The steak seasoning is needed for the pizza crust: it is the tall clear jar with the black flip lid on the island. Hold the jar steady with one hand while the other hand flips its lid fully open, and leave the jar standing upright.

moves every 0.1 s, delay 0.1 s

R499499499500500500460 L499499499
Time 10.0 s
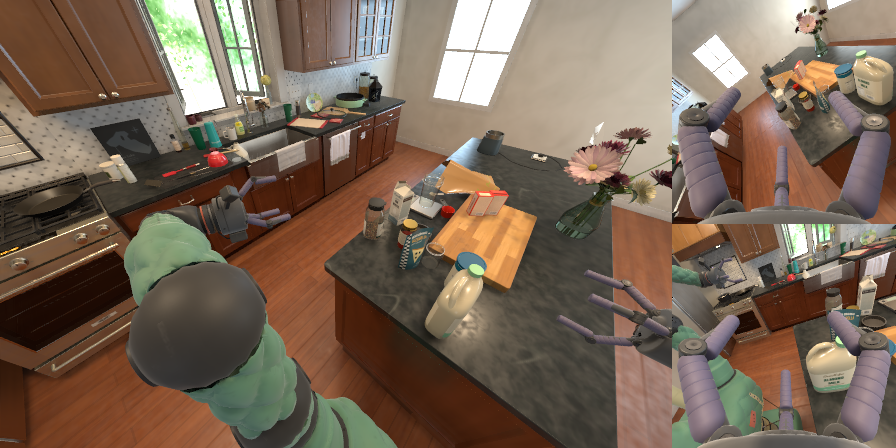C542 R607592306429507570567476570102e587561208 L464581363587507549548506413102e468548274

R496498503500500499460 L504501502499499500500
R492497509499501498460 L511505508497497499500
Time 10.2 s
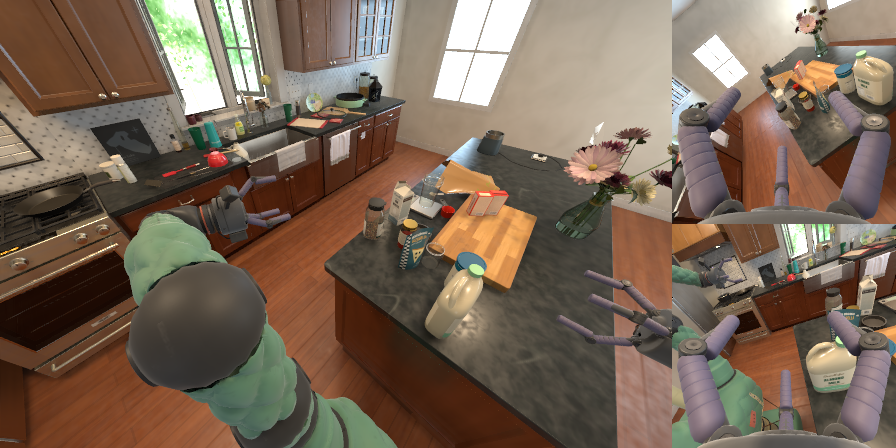C542 R607592306429507570567476570102e587561208 L465581363587507549549506413102e468548274

R486496519497501496500 L521511516495494499500
R481496527496502494500 L529517524493491499500
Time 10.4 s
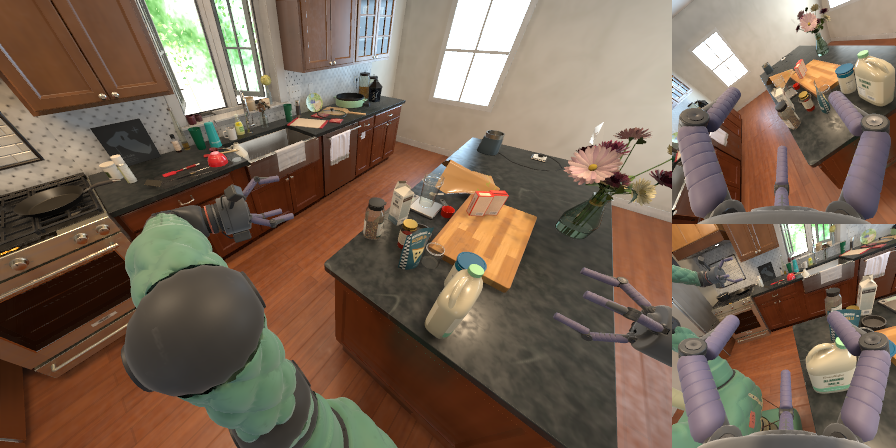C542 R604591310430510571567475570088e586561209 L469583367585508552552503415102e468548272

R476496535495502492460 L537522530491488499500
R473497539494503491460 L542525534489486498500
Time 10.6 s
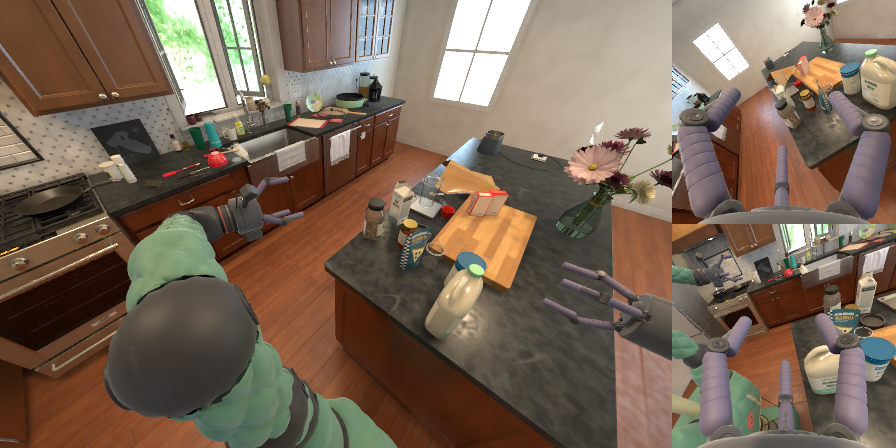C542 R600591316431516571567474570062e585560210 L476587372582511557557498418102e466548268

R471497542494503491460 L544527536488485498500
R470498543494503491460 L544528537488485498500
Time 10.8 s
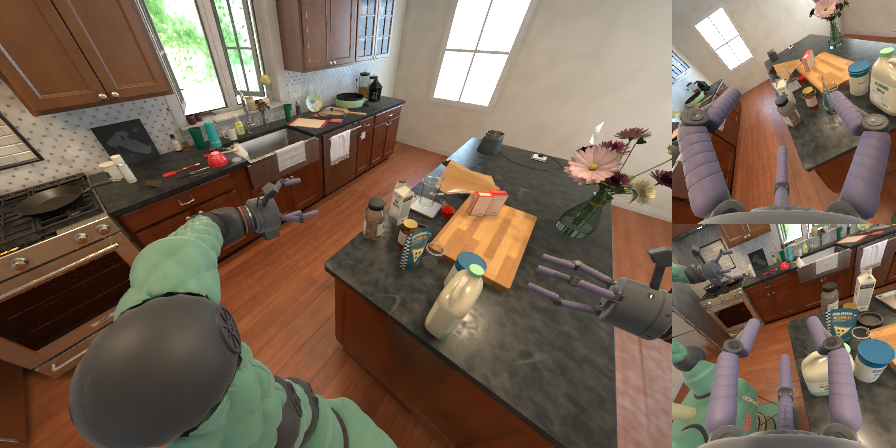C542 R597591322433520571566474570056e583559212 L481591377578513561562493422102e462549265

R470498544494503490460 L544529537489485498500
R470499544494504490467 L544530538489485498500
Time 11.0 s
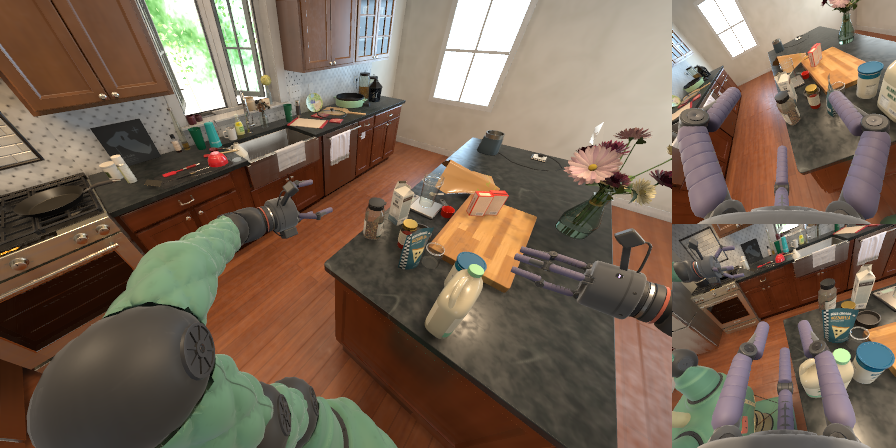C542 R592591329435527571566472570022e582559215 L489596384573516567569487428102e456550265

R471500544494504490500 L544531537488485498500
R471502543494504491500 L543532537488485498500
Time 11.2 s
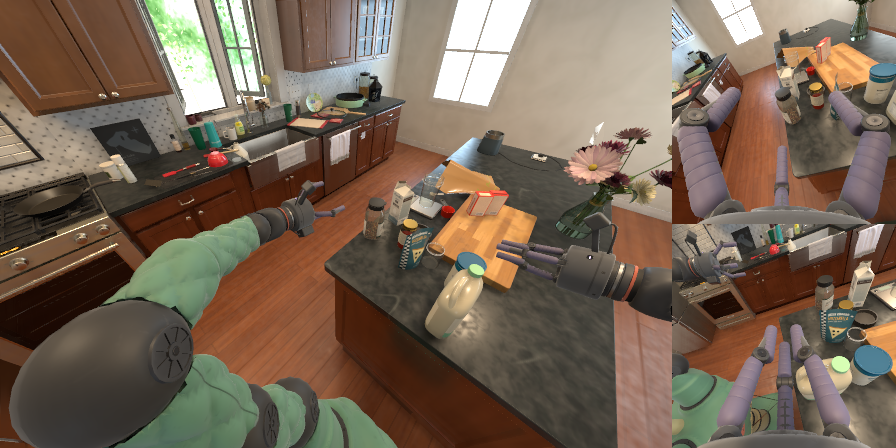C542 R587591337438533571566471570006e581558218 L497601391567520571574482435102e451551268

R472503542494503491500 L542532536488486498500
R473505540495503491500 L540532534489486499500
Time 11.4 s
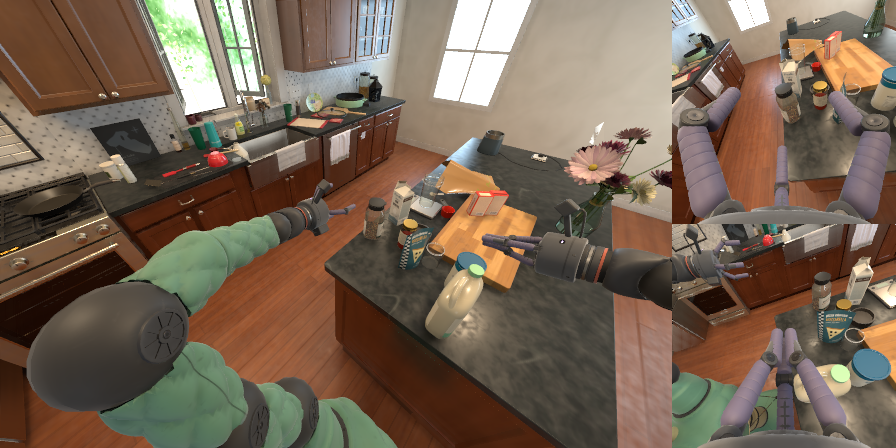C542 R582592344441539571565470570004e580558222 L504606397561524575579477443102e448553275

R475505537495503492500 L536530532489487499500
R478505532496503493500 L531527527491489499500
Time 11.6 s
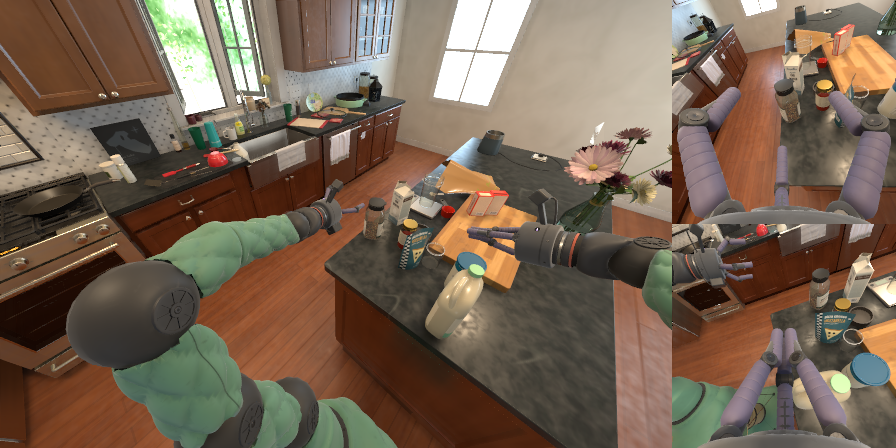C542 R577593352445545570565469570004e579558227 L512613404554530579584472453102e448555282

R481505528496502494500 L527524524492490499500
R484505524497502494500 L524521521493492499500
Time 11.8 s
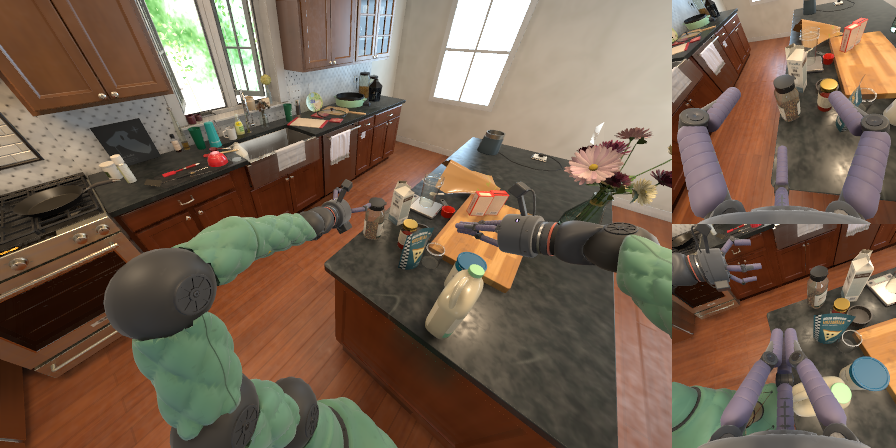C542 R574594357448549570564469570004e578559231 L516617409550533580586470459102e450558288

R488504518 L519515516494494499500e515530514
R491502512498501497500 L513510511496496499500e514536502
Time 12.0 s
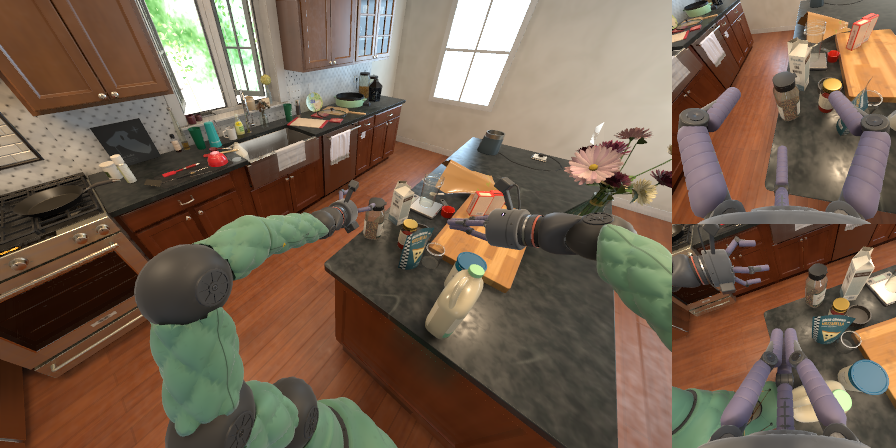C542 R572595361450551570564468570004e577559234 L520621412547536580587468463102e452562291

R494501507499501498500 L508506506498497499500e514543492
R495501505499501498500 L506505504498497500500e513543492
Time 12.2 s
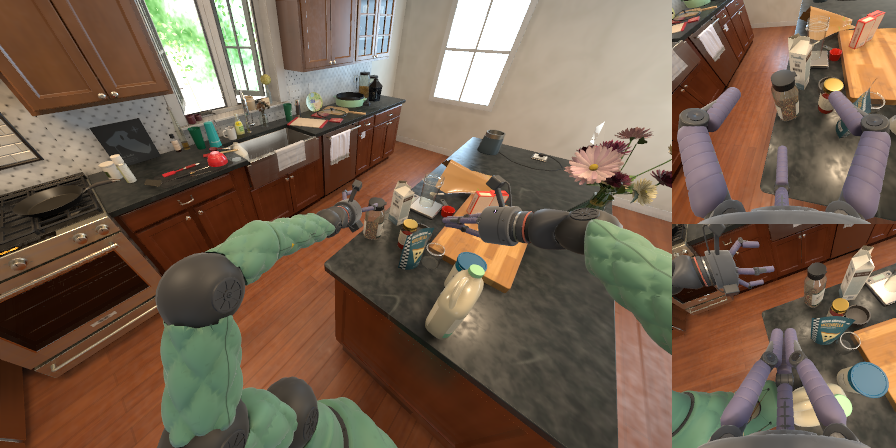C542 R570596362450552569564468570004e577559235 L521622413546536581588467465102e454568290

R496501505 L506505505498497500500e514543495
R496502506499501499500 L506505505e514540496
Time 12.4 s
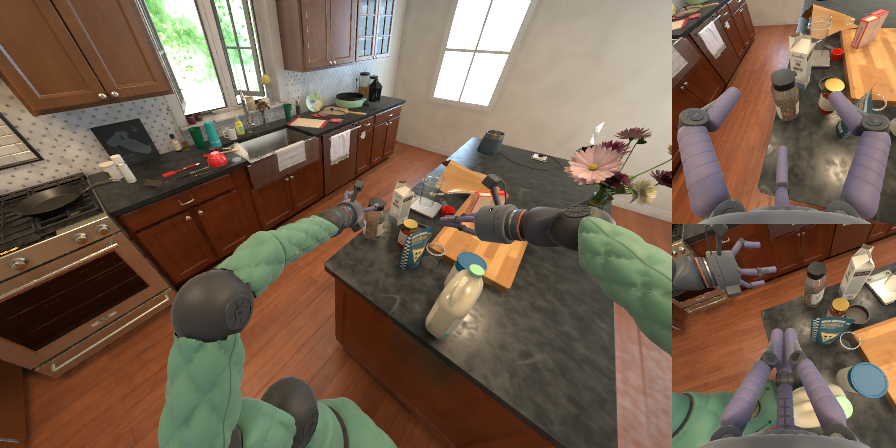C542 R570596364451553569564468570004e576559237 L522623414545538581588466467102e457576289

R496502506499500498500 L506506505499498499500e512535498
R495502505499500498500 L506505505499498499500e511529501
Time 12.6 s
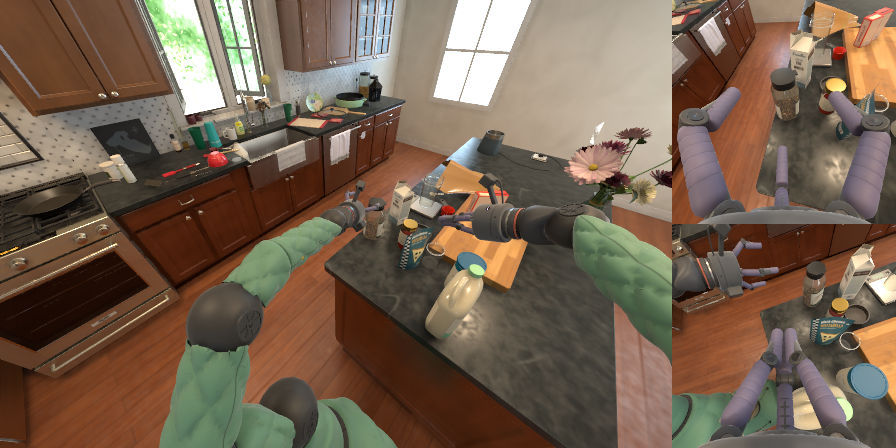C542 R569597365452554569564468570004e576560238 L523624415544538581588466468102e459582288

R495501505499500498500 L505505505498497499500e510524503
R495501505 L505505505498497500500e509517506
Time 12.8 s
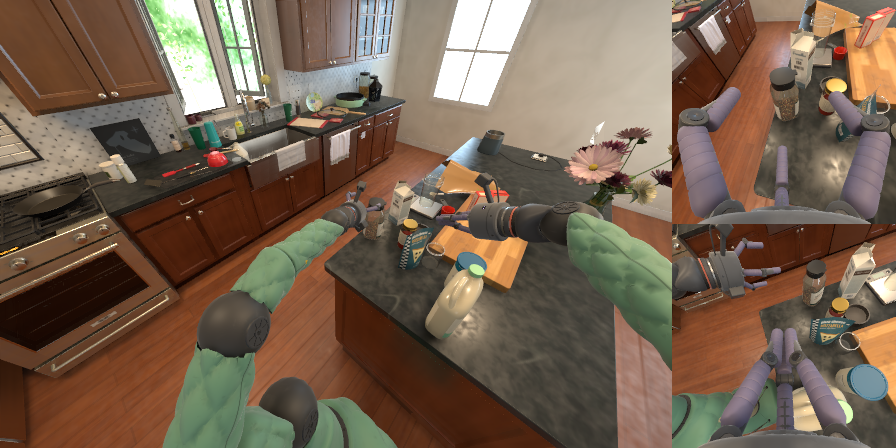C542 R568597366452555568563467570004e576560239 L524625417543539582589465470102e460586289

R496501506499501499500 L506505505498497500500e508511507
R494503508499501498500 L508508508498497500500e509508512
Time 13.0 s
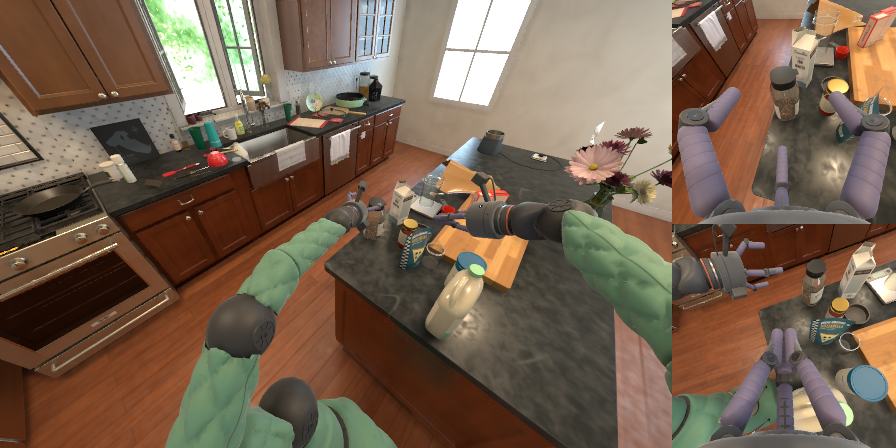C542 R568598367453556568563467570004e575560240 L525626417542540582589465472102e461588290

R490507515498501496500 L513515514496494499500e514509521
R486512521497502494500 L518522521494492499500e521515530
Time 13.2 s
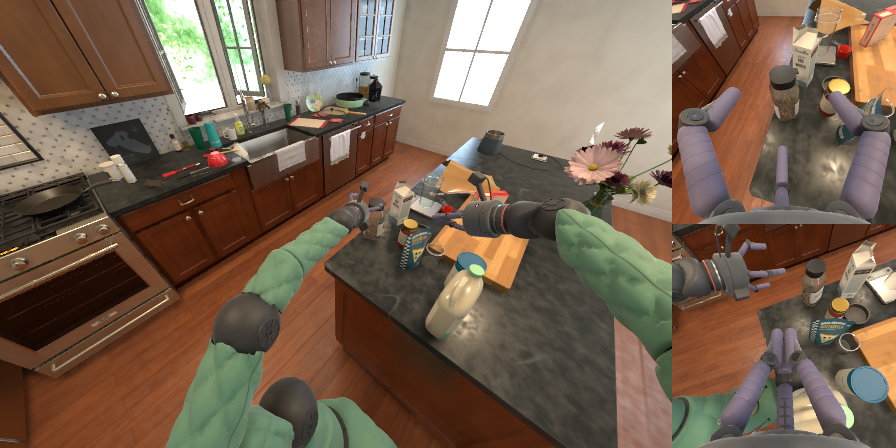C542 R566599369454557568563467570004e575561242 L527628420540541582590464474102e463589293

R483517527496502493500 L522531527492489498500e527517538
R482523530495502492500 L524536532491488498500e531518543
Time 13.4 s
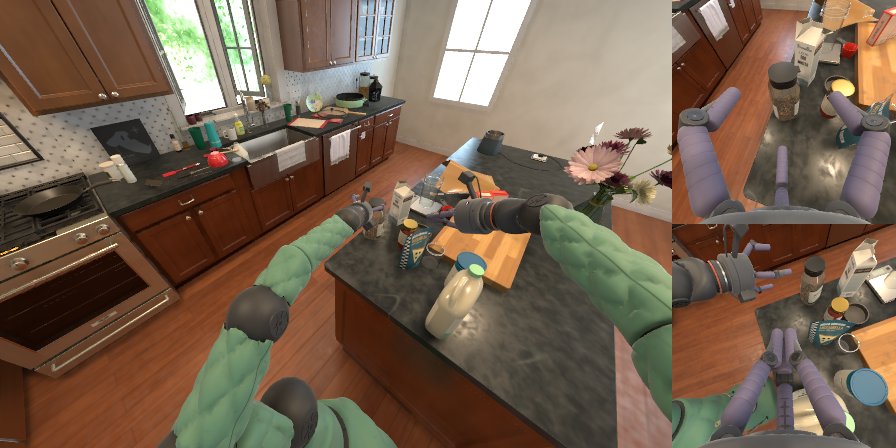C542 R564602374457561567563466570004e573562247 L530633424536545582591462481102e467592298

R482527530495502492500 L523539533490487498500e533518545
R483529527495503492500 L520539531491488498500e532516546
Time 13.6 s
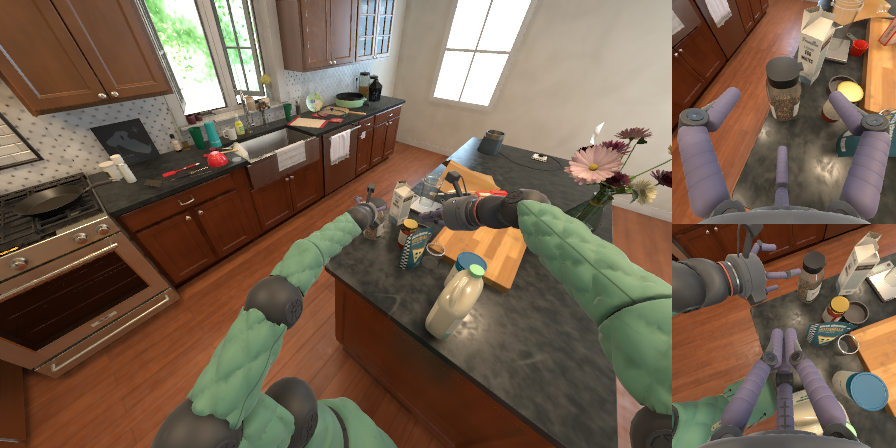C542 R561606379461565565562466571004e571564252 L534640430530550581591460490102e472594306

R487528521496503493500 L516535526492489499500e528513540
R491522514497502495500 L510528520494491499500e521509532
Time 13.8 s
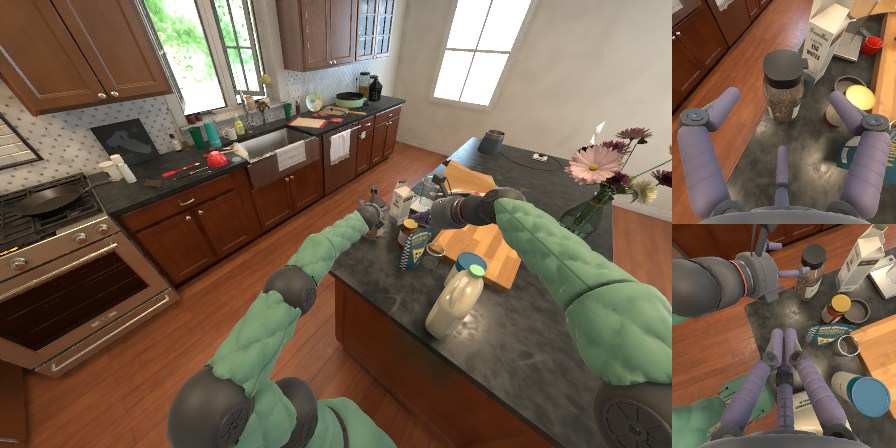C542 R558612383465568564561465571004e569566257 L537647435525554580591459499102e477596312

R495515507498501497500 L505518513496494499500
R497507502 L502509506
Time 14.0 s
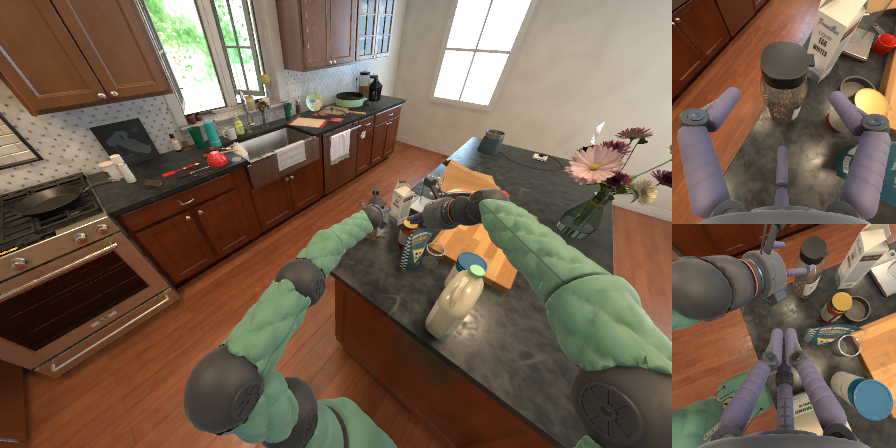C542 R557615385467570563561465571004e568567259 L539652438522556580591459504102e480597316

hold
R499499498500500499500
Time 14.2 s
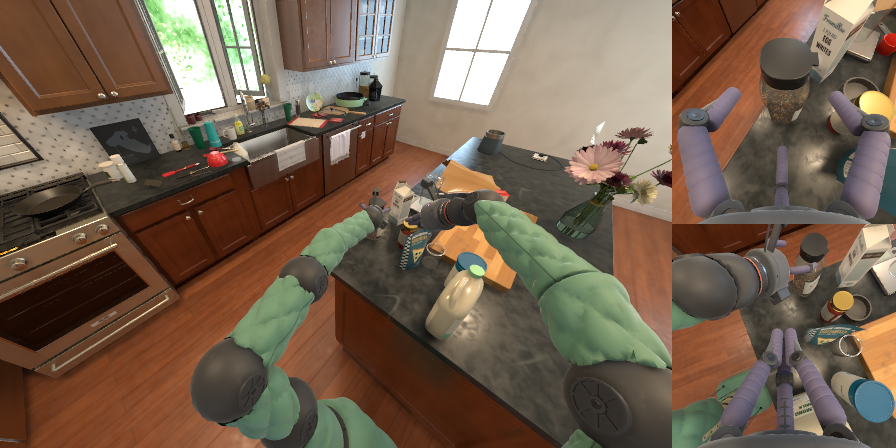C542 R557616386467570563561465571004e568567260 L539653439521557580591459505102e481598317

R500498498 L500497498
hold
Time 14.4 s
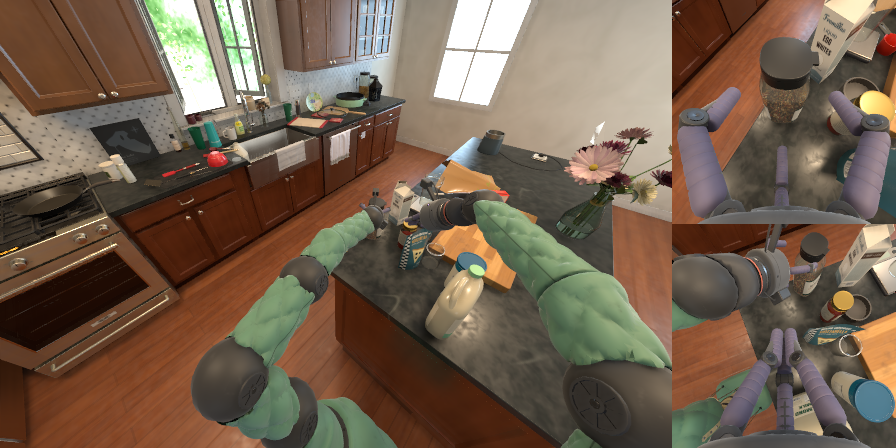C542 R557616386468571563561464571004e568567260 L539653439521557580591459505102e481598318

hold
hold
hold
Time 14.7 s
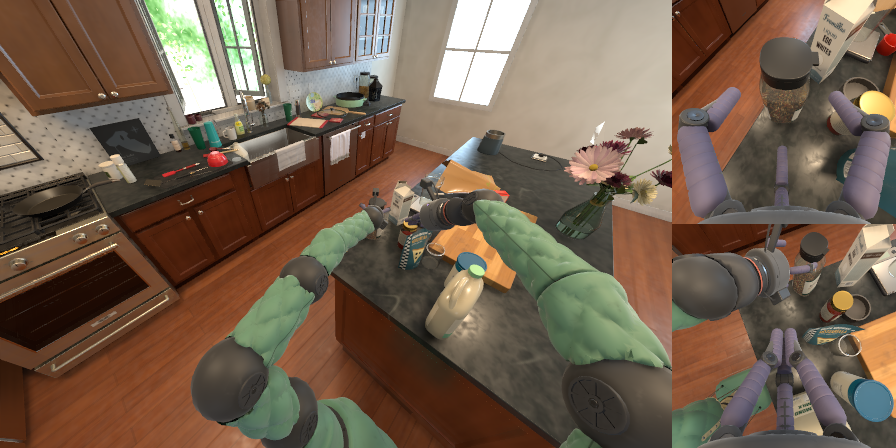C542 R557616386468571563561464571004e568567260 L539653439521557580591459505102e481598317

L500497498
R500497496 L500496497
hold
L500496497
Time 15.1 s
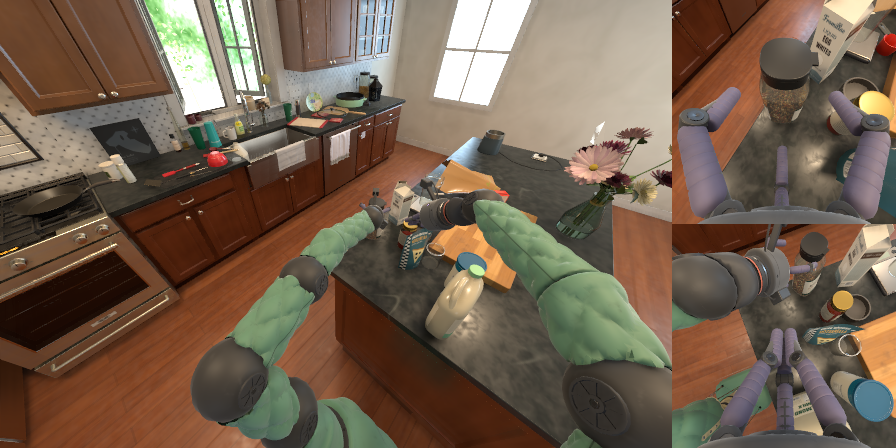C542 R557616385468571563561464571004e568567259 L539652438521557580591459505102e480598317

hold
hold
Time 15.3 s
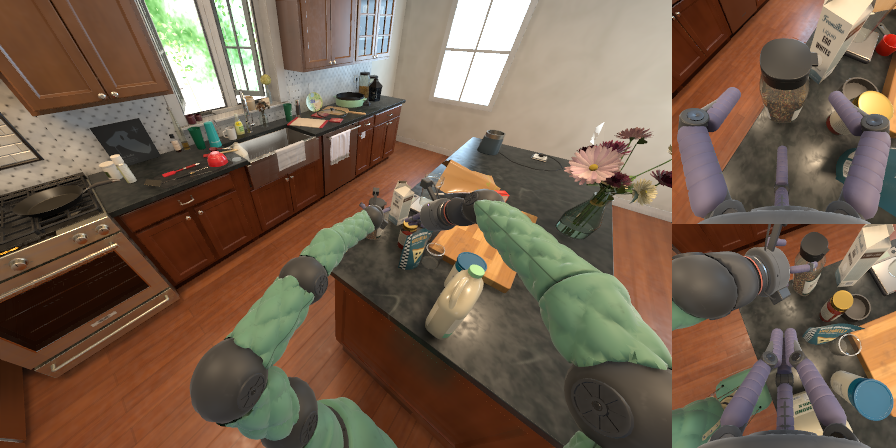C542 R557616385468571563561464571004e568567259 L539652438521557580591459505102e480598317

hold
L502505504
L503511511
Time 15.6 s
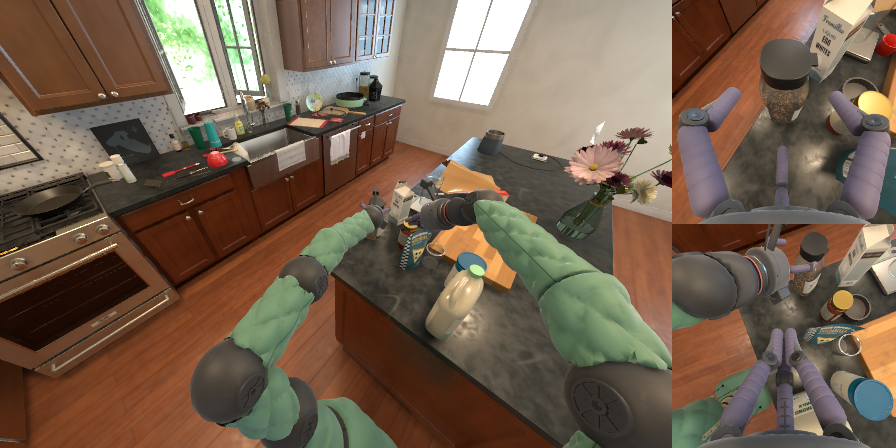C542 R557616385468571563561464571004e568567259 L539652439521557580591459505102e481598317

R501499499 L505517519500499500500
R501500500 L506517523
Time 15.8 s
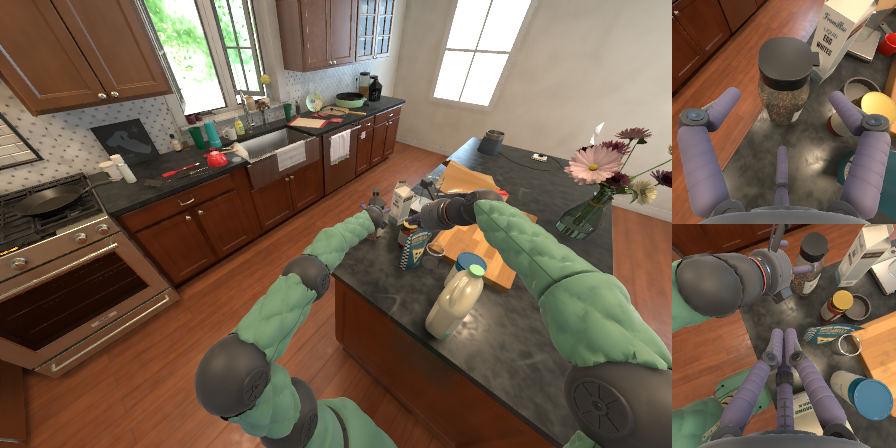C542 R557616385468571563561464571004e568567260 L540655442521557580591459505102e482600321

R501501500500500501500 L506516522
L505513519
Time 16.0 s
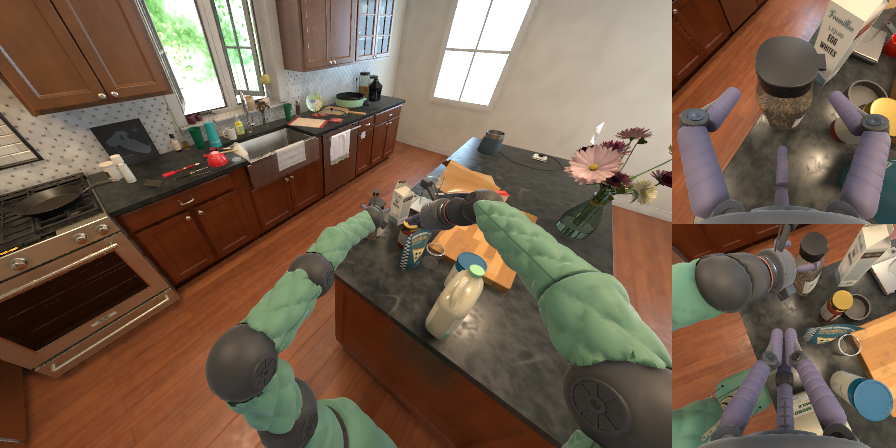C542 R557616386468571563561465571004e568567260 L541659446521557579591459506102e484602324

R500500498 L504509514
L503506509
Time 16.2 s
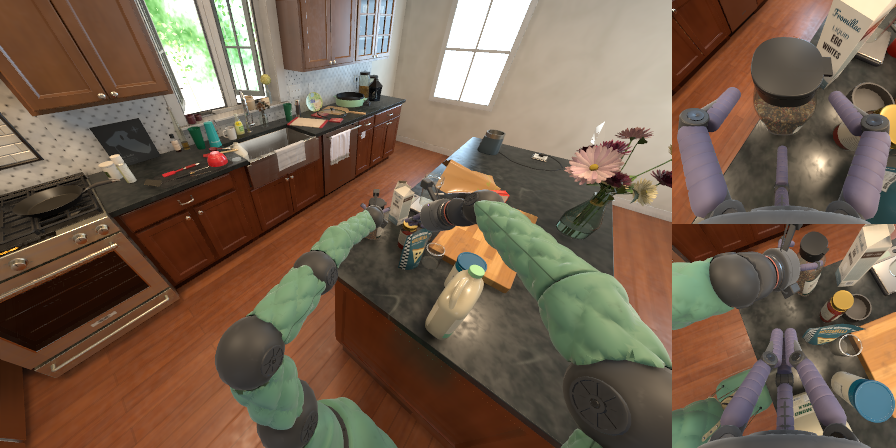C542 R557617386467571563561465571004e568567260 L542662449521557579591459506102e486604327

L502502505
hold
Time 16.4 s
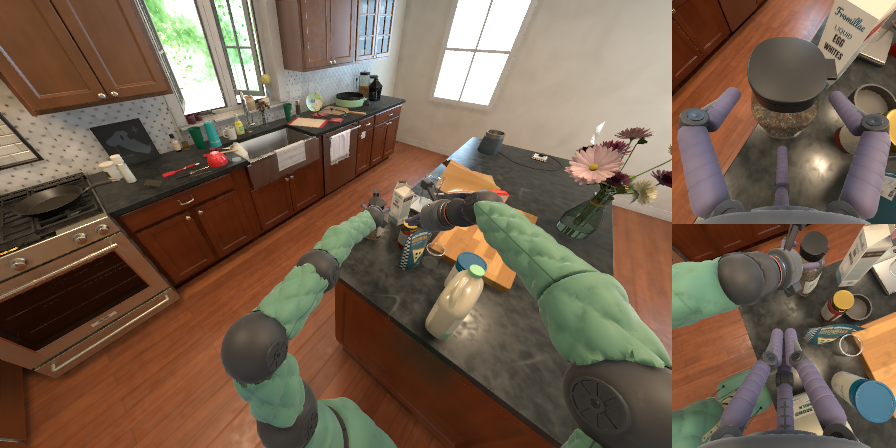C542 R557617386467571563561465571004e568568260 L542662451521557580591459506102e487605328

hold
L500498498500500500460
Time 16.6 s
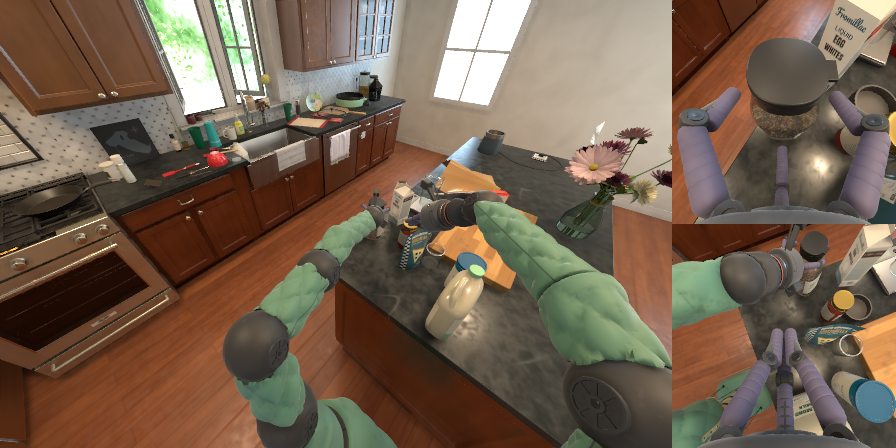C542 R557617386467571563561465571004e568568260 L542662451521557580591459506102e487605328

L500498498500500500460
L500498498500500500460
hold
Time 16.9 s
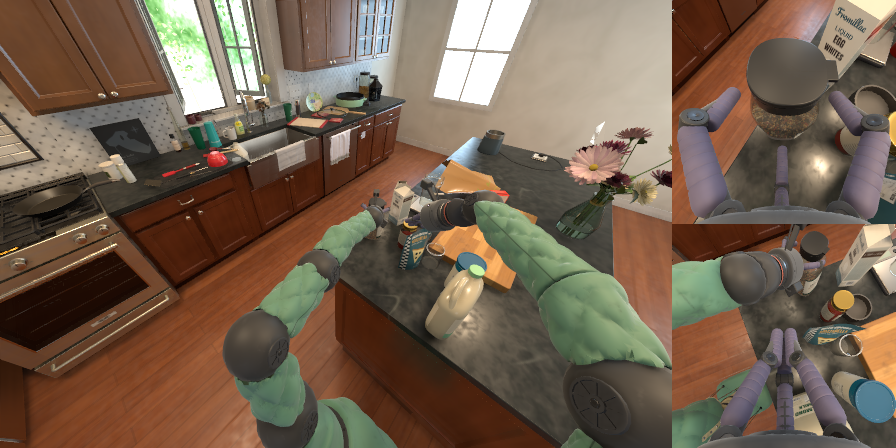C542 R557617386467571563561465571004e568568260 L542662451521557580591459506099e487605328

L500498498500500500460
L500498498500500500460
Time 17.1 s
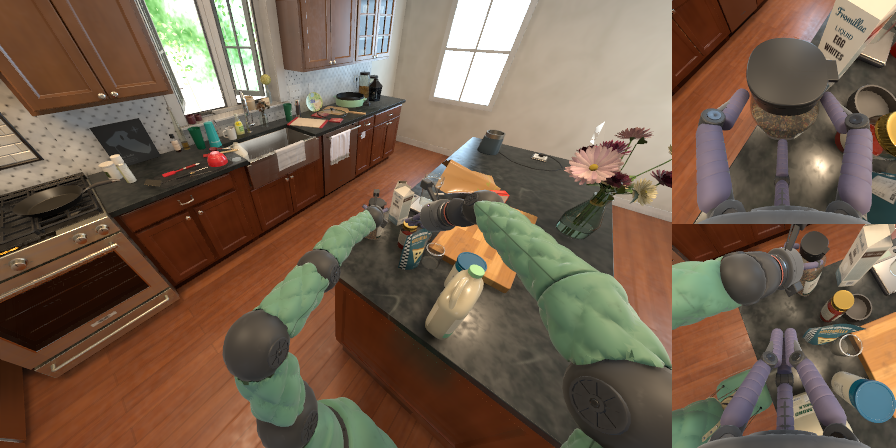C542 R557617386467571563561465571004e568568260 L542662451521557580591459506075e487605328

L499498499500500500490
L499498498500500500490
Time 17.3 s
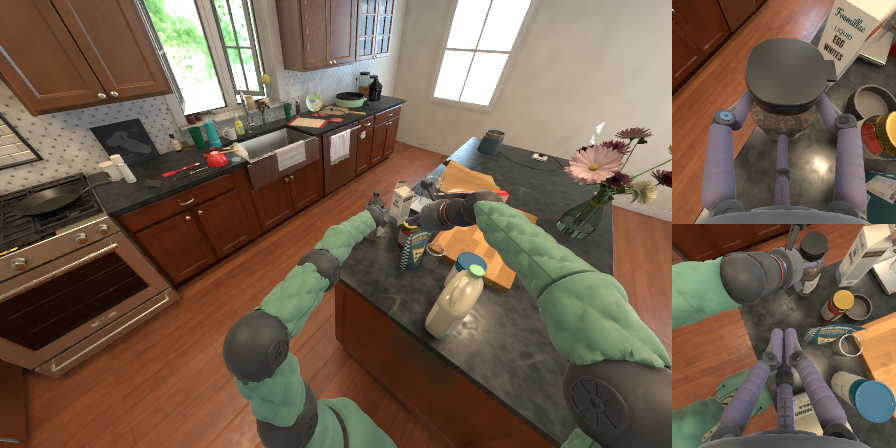C542 R557617386467571563561465571004e568568260 L542662451521557580591459506074e487605329

L499497498500500500490
L500493498
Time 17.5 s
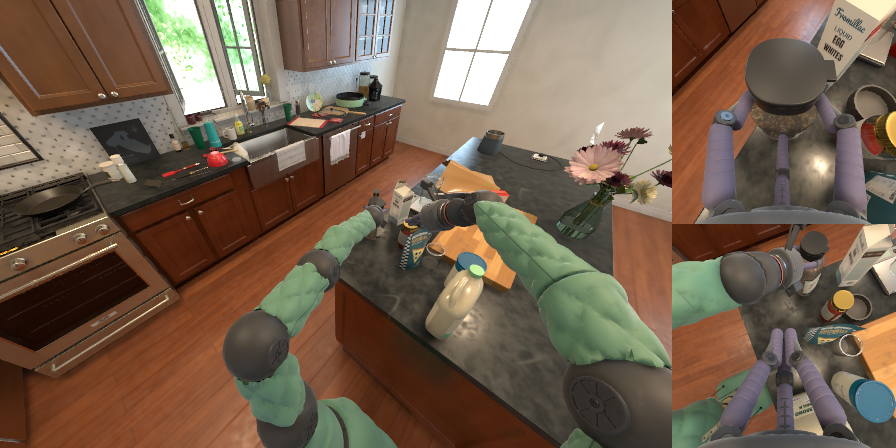C542 R557617386467571563561465571004e568568260 L542662451521557580591458505074e487605328

L500489498
L500488498
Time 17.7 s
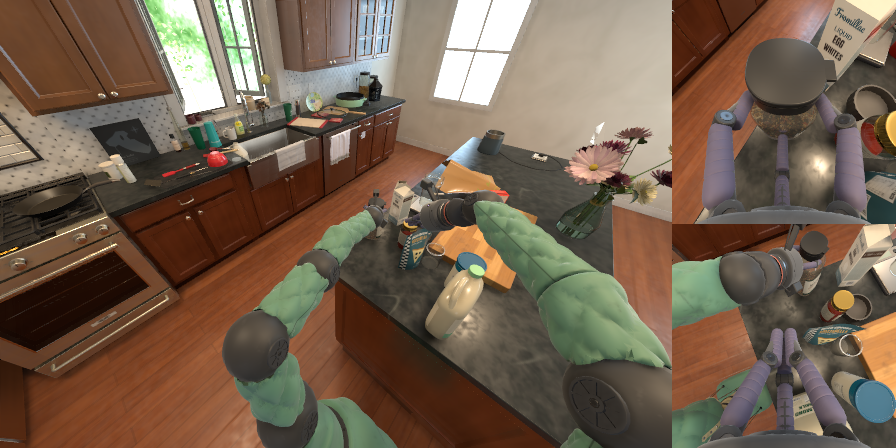C542 R557617386467571563561465571004e568568260 L542662451521557579591459506074e486604328

L500489499
hold
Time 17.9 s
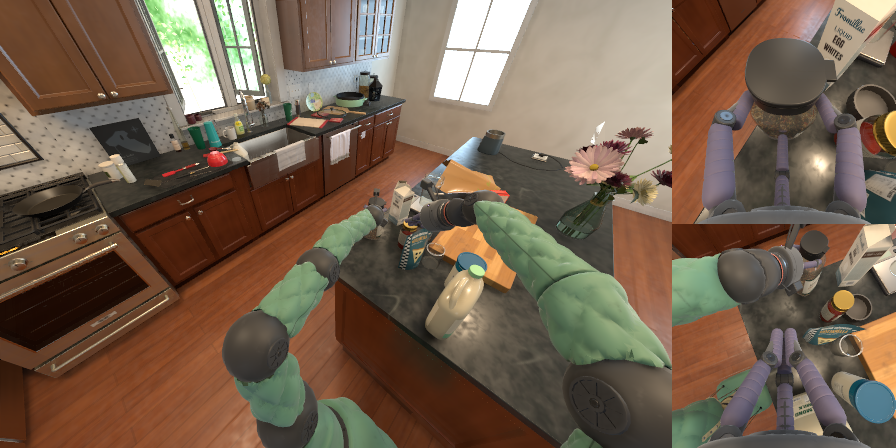C542 R557617386467571563561465571004e568567259 L542660450521558579591459506074e486603328

L500496498
hold
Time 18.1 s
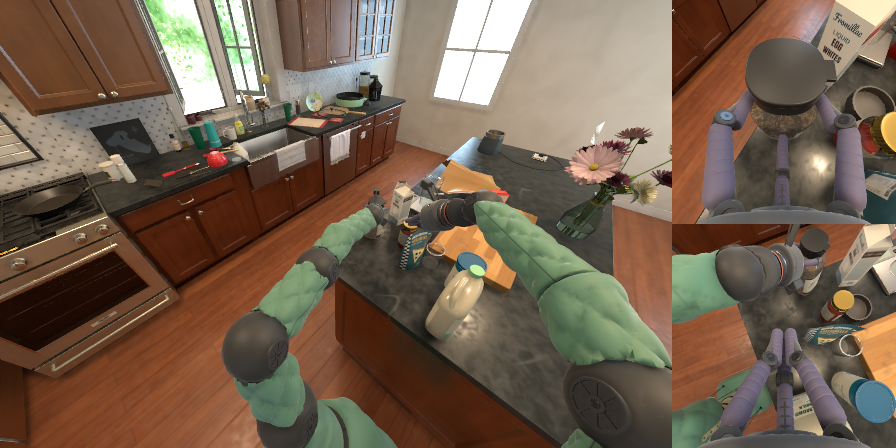C542 R557617386467571563561465571004e568567259 L542660451521557579591459506074e486603328

hold
hold
R500498498 L500496498
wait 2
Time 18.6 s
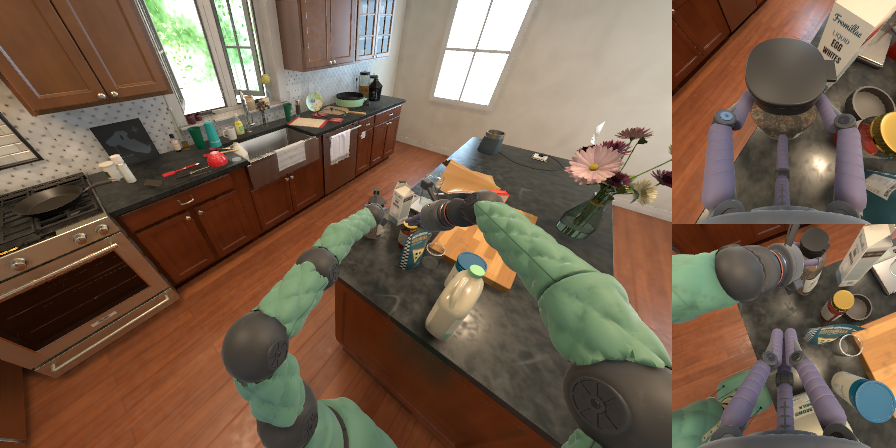C542 R557617386467571563561465571004e568568259 L542660451521557579591459506074e486603328

R500504498 L499496490501504500500
R500510498 L497495480501508500500
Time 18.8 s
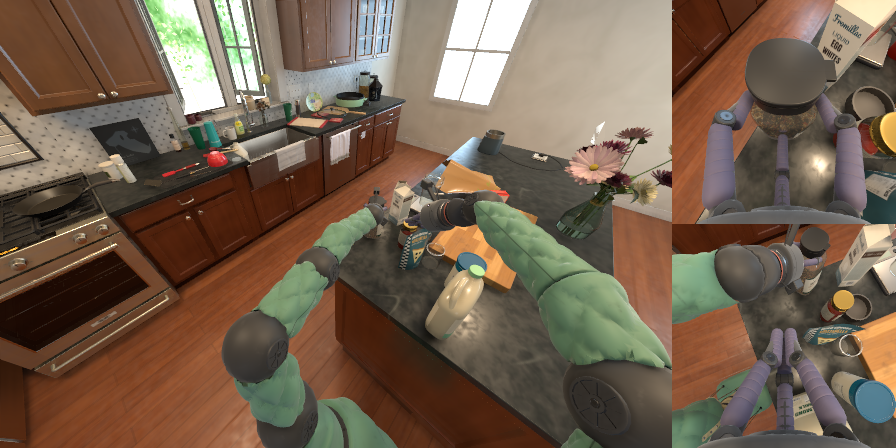C542 R557617386467571563561465571004e568568259 L542660450522557579591459505074e486603328

R500520497 L495495468501515500500
R500525497 L494495460501519500500
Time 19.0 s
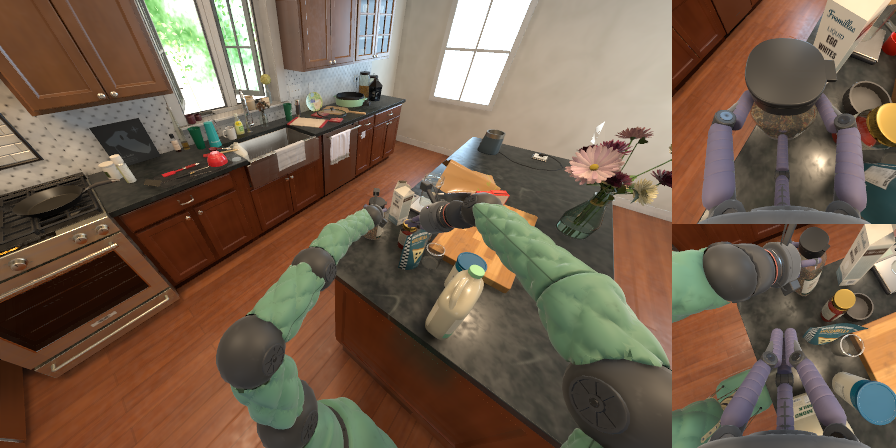C542 R557620386467571563561465571004e568568260 L541659446527557578591459498074e482599325

R500527498 L495496460501519500500
R500525499 L495496464501517500500
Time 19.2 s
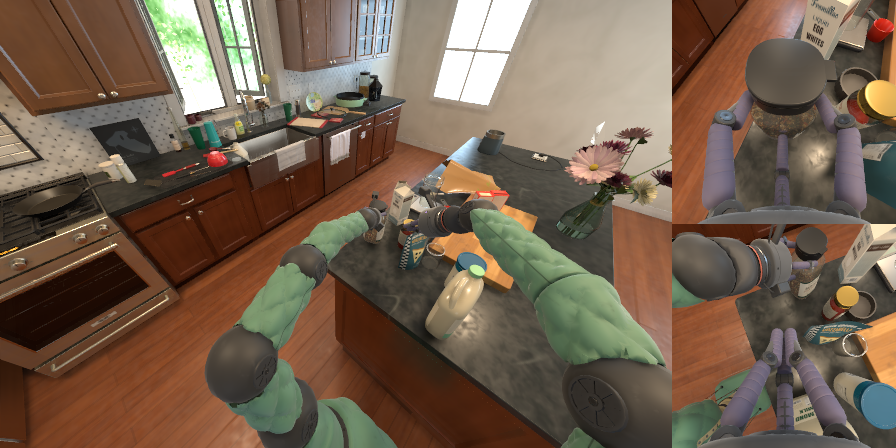C542 R557626386467571563561465571004e569569261 L540659438538557573590459485074e477593323

R500521499 L496497468500515500500
R500521499 L496497470500515500500
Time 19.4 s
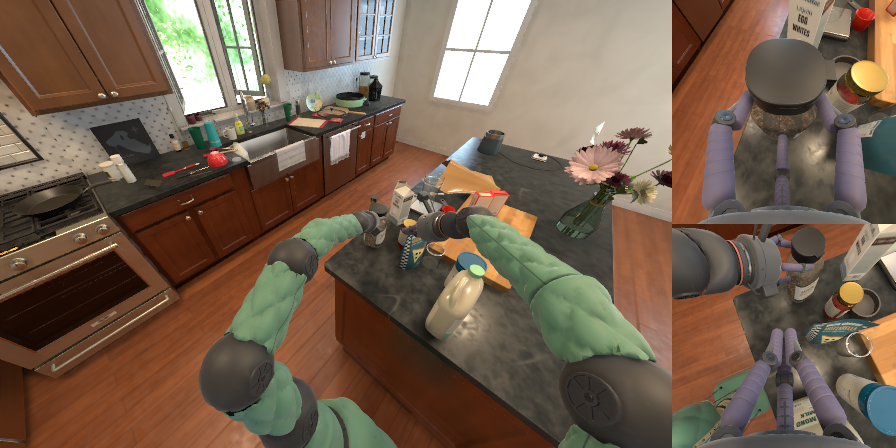C542 R557630386467571563561465571004e570570261 L540659433544557570588459478074e474586322

R499520499 L496497470501515500500
R499520499 L497497469501515500500
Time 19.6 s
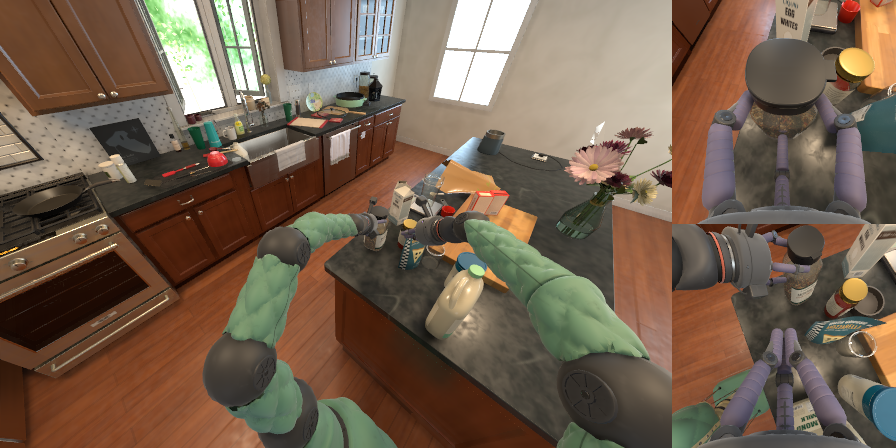C542 R557633386467571563561465571004e570571262 L539659429549557566587459472074e470579324

R499522500 L497497465501517500500
R498527500 L497497460500519500500
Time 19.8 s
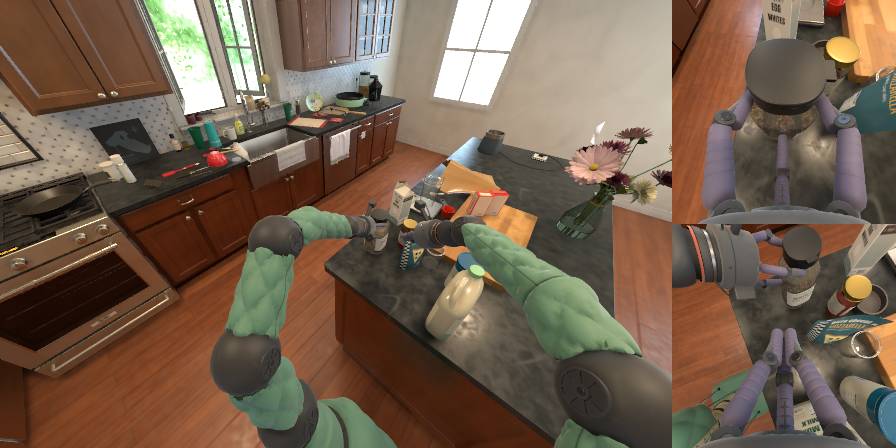C542 R557638386467571563561465571004e570572263 L538659422556556561583459462074e468574325

R498530502500499499500 L496498456500522500500
R497531504 L496499454500523500500
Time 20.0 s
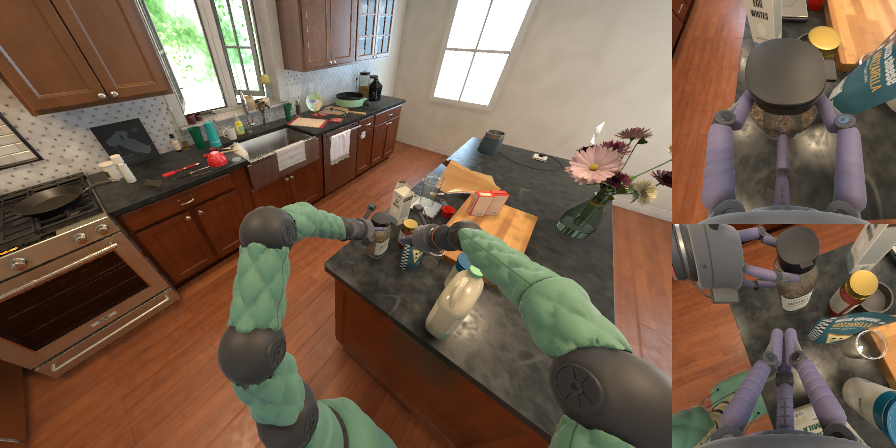C542 R556643387467571563560465571004e570573264 L538659415563557553577459452074e465569324

R496529506 L496501458500521500500
R495526508 L497504464500518500500
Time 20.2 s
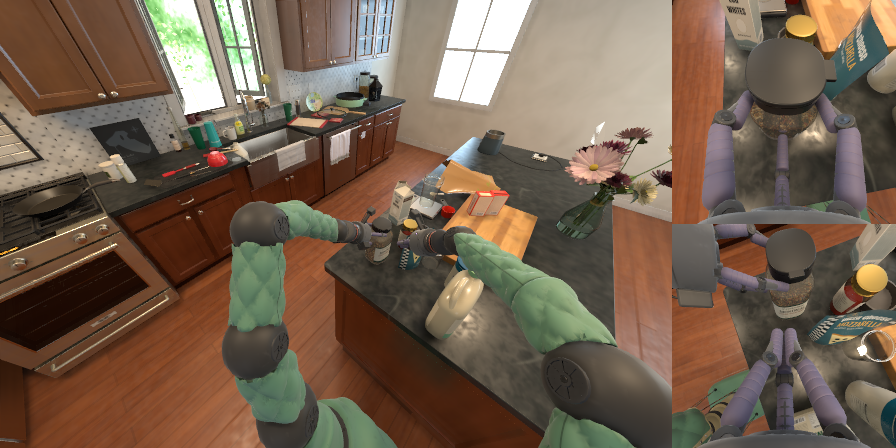C542 R556648388467571562560465572004e571576267 L537659410568557547572459444074e462567323

R495520509 L498507475500512500500
R494515510 L499508485500508500500
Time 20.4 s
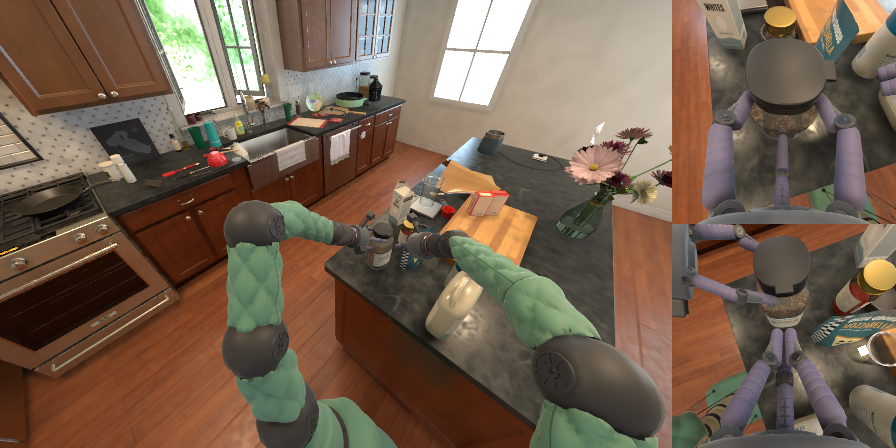C542 R555652390467571562560465572004e570578269 L537660405572557540567459438074e461567323

R495508508 L500506492
hold
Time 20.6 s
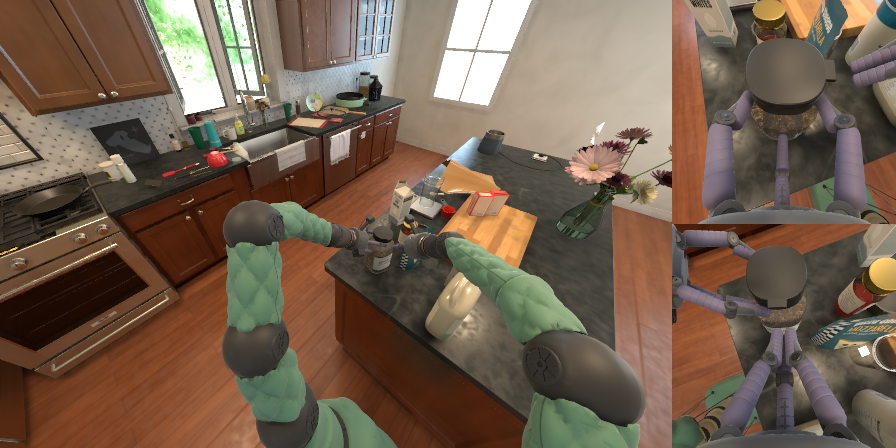C542 R554654392467571562560465572004e570580271 L537662403573557538565459436074e461567324

hold
hold
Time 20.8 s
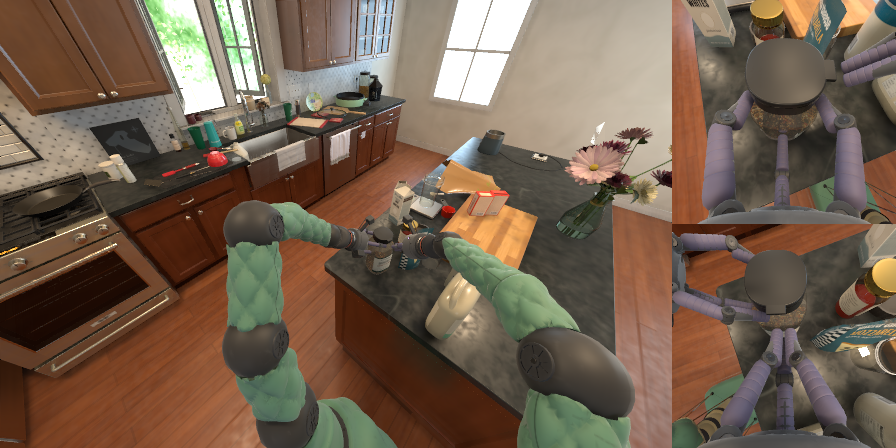C542 R554654392467571562560465572004e570580272 L537662403573557538565459436074e461567324

L501499498500500500500
hold
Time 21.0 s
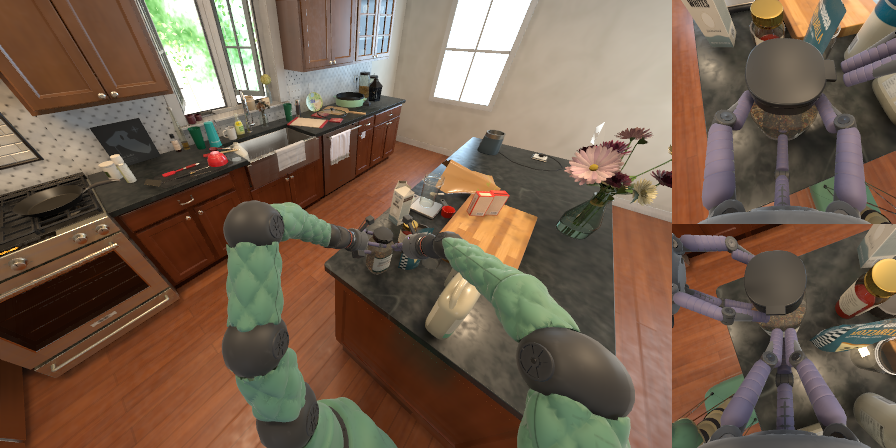C542 R554654392467571562560465572004e570580272 L537662404573557539565459436074e461567324

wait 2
R498499503
R496499507501501501500
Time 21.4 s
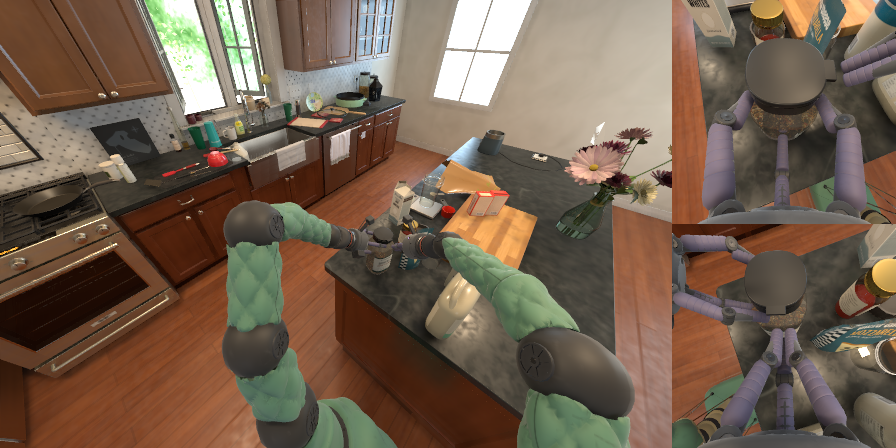C542 R553654393467571562560465572004e570580272 L537662404573557539565459436074e461567324

R494499510
R495498509
